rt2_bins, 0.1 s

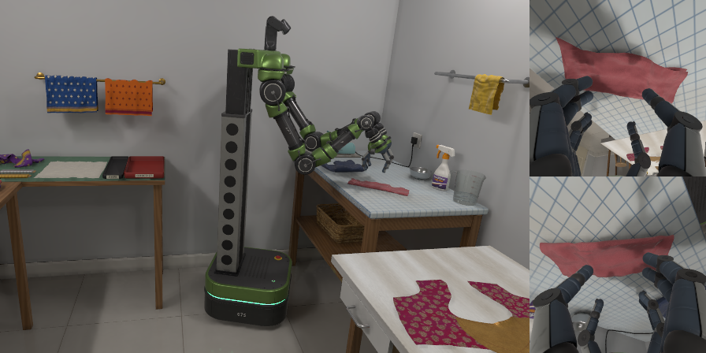R 607 -139 959, 5 15 -99, -95 31 0, 69, tips 0 -44 145, 12 43 146, -12 42 146. L 634 -59 959, -4 -15 -99, 97 -22 -1, 69, tips 0 44 145, 12 -43 147, -12 -42 147. Base. Camera 291 -2122 1478, -11 95 -30, 99 13 6

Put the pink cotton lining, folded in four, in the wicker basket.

0 129 128 126 128 129 128 114 128 128 128 128 128 128 128 128 128 129 128 126 128 128 127 114 128 128 128 128 128 128 128 128 128 128 128 128
